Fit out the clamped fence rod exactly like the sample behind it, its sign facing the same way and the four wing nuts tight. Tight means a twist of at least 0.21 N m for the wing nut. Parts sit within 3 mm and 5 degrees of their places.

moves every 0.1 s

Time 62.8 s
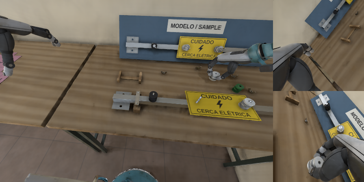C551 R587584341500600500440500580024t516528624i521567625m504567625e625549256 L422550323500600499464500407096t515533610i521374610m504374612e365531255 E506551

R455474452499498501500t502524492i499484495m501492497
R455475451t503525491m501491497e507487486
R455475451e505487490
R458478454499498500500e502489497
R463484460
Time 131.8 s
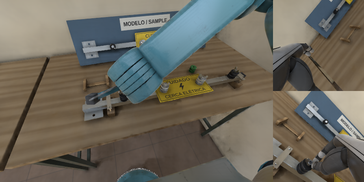C551 R489576314498599511483489598000t515541624i517554626m507545563e555501311 L396550292500600500498500400096t515533610i521374610m504374612e365532208 E486551

R500501498i500501500
R500501497t500498500i500501500
R499501496t500498500i500501499
R499501495t500496500i500501499
R500501495t501491500i500506498m500500502
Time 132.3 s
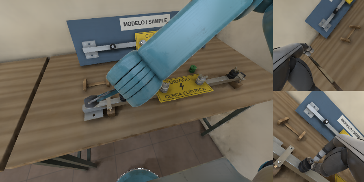C551 R489577313498599511483489598000t514538624i517561627m507545563e554501311 L396550292500600499498499400096t515533610i521374610m504374612e365532208 E486551

R500501495499500500500t501486500i499512498m500499507
R499501496494500499500t501482500i498517497m500499509
R500501496489499498500i497517497
R508500493491494498500i499507500m500500505
R516500488496488499500i500499502
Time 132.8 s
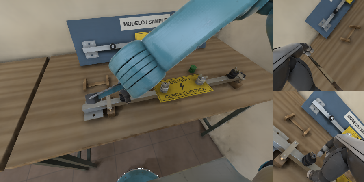C551 R491577309500600500477500597027t515519624i515579624m507544573e558502311 L396550292500600499498500400096t515533610i521374610m504374612e366532208 E486551

R512500483500485500500e520497498
R503501482500484500500i500494501e510498498
R490500488500484500500i501493500e501501500
R482500496500485500500i501493500e497503502
R480500506500485500500i501495500e500505503
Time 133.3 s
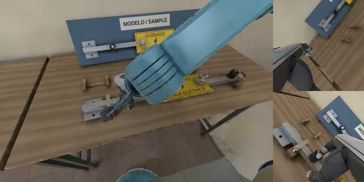C551 R489577304500600500452500588024t515519624i514572625m507544574e562502311 L396550292500600500498500400096t515533610i521374610m504374612e365532208 E486551

R484500513500484500500e508507503
R495501519500484500500
R508502522500484500500i501504500
R520501518499485500500i500505500
R527501511500485500500i500505500
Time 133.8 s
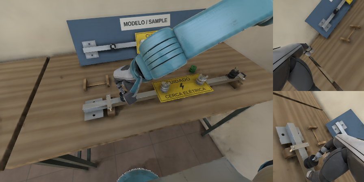C551 R491577312500600500429500570026t515519624i517576626m507544574e575507311 L396550292500600500498500400096t515533610i521374610m504374612e366532208 E486551

R526501501500485500500i499502500
R519501492500485500500i499499500
R506500487500486500500i499496500
R494500486500485500500e498498499
R484500491499485500500i500495500e488496503
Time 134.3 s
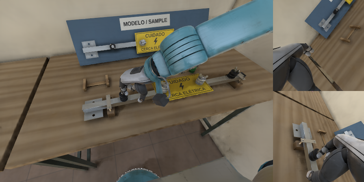C551 R495577308500600501412500548026t515519624i514576625m507544574e586509308 L396550292500600499498499400096t515533610i521374610m504374612e365532208 E486551

R479500497499484500500i501496500
R481501506500484500500i501500500
R488502516500484499500
R501501524500485499500i500505500
R511500526500485500500i500505500
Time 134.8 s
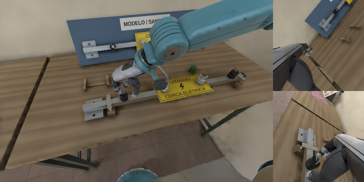C551 R490578313501600500402501521025t515519624i516575625m507544574e583510311 L396550292500600500498500400096t515533610i521374610m504374612e366532209 E486551

R519500521500485501500i499504500
R522501512500485501500
R518501500500485500500
R510501489500485499500i500496500
R498500483500485499500i501495500e496503504
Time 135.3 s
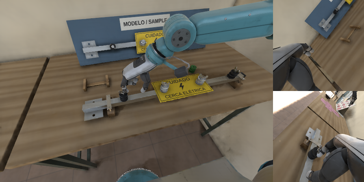C551 R497578314500600501400500494027t515519624i514578625m507544574e592518309 L396550292500600500498500400096t515533610i521374610m504374612e365532208 E486551

R489500483500485500500i501495500e485501507
R482501490499485500500e478504511
R480501500499484499500i501501500e475508513
R483502513500484499500i501503500e477511512
R490501523500485500500i500504500
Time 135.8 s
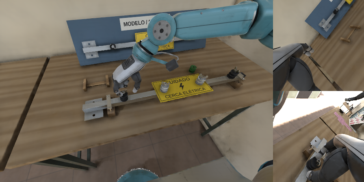C551 R490578314500600500406500466024t515519624i516572625m507544574e582521314 L396550292500600500498500400096t515533610i521374610m504374612e366532209 E486551

R500501527500485500500i500504501
R508501527500485500500i499502500
R513501517500485500500i499499500
R516501504501485500500i499496500
R513501491501485500500i500494500
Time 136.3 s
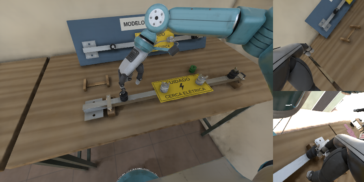C551 R494578322499600500419499442028t515519624i514580626m507544574e579528316 L396551292500600499498500400096t515533610i521374610m504374612e366532209 E486551

R506501483500485499500i500493500
R496501480500485499500i501494500e487499504
R488501482500484499500i502497500e478499506
R482502493500484499500e470501507
R478502506500484499500i501504500e463503507
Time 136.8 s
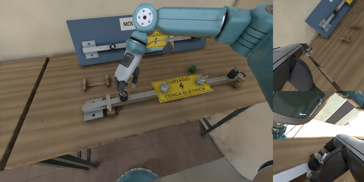C551 R490578315500600500438500422023t515519624i516570625m507544574e572528318 L396550292500600500498500400096t515533610i521374610m504374612e365532209 E486551

R481502517500485499500i500505500e461504506
R486502526501486500500i499505500e465504504
R496502526501486500500i498501500
R506502519501485500500i498497500
R513502507501485500500i499494500
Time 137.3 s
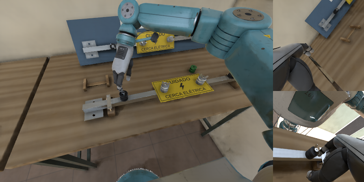C551 R488578324499600499462499407029t515519624i514582626m507544574e558530320 L396550292500600500498500400096t515533610i521374610m504374612e366532209 E486551

R515501498501486499500i500492500
R510500499501491499500i501491499
R504498502i502494499
hold
R500499501i501499500
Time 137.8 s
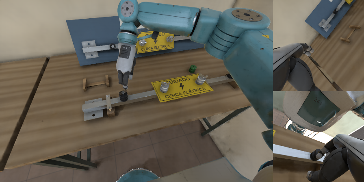C551 R490577325499600500472499404024t515519624i515572625m507544574e557530320 L396550292500600500498500400096t515533610i521374610m504374612e365532209 E486551

Ri500502501
Ri500503501
hold
R499496499t500505500i500495500
R498489497t500510500i500489500
R495487489500499500500t500511500i500489500
